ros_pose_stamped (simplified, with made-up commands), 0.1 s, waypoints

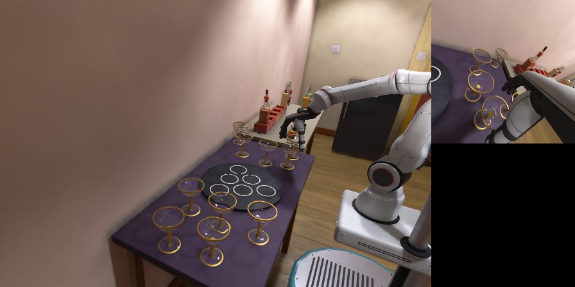R 470 -192 150, 0 1 -100, 78 -63 0, 126, tips 21 -8 177, 34 140 178, 9 140 178, -14 57 94, -31 56 84. Base. Camera 245 1079 674, 42 -81 -42, -87 -48 5
pose: {position: {x: 0.4703, y: -0.1916, z: 0.1499}, orientation: {x: -0.903, y: -0.430, z: -0.002, w: 0.003}}
gripper: {position: 0.1263}
thumb: {thumb_x: 0.0212, thumb_y: -0.0076, thumb_z: 0.1768}
index: {index_x: 0.0337, index_y: 0.1401, index_z: 0.1782}
middle: {middle_x: 0.0092, middle_y: 0.1400, middle_z: 0.1778}
ring: {ring_x: -0.0140, ring_y: 0.0572, ring_z: 0.0937}
little: {little_x: -0.0307, little_y: 0.0558, little_z: 0.0843}
base: {forward: 0.0000, left: 0.0000, turn_left: 0.000}

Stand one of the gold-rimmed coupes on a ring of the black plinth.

pose: {position: {x: 0.4695, y: -0.1907, z: 0.1152}, orientation: {x: -0.900, y: -0.436, z: 0.001, w: 0.002}}
gripper: {position: 0.0913}
thumb: {thumb_x: 0.0214, thumb_y: 0.0121, thumb_z: 0.1769}
index: {index_x: 0.0337, index_y: 0.1201, index_z: 0.1781}
middle: {middle_x: 0.0092, middle_y: 0.1211, middle_z: 0.1778}
ring: {ring_x: -0.0142, ring_y: 0.0574, ring_z: 0.0936}
little: {little_x: -0.0301, little_y: 0.0558, little_z: 0.0847}
base: {forward: 0.0001, left: 0.0000, turn_left: 0.000}
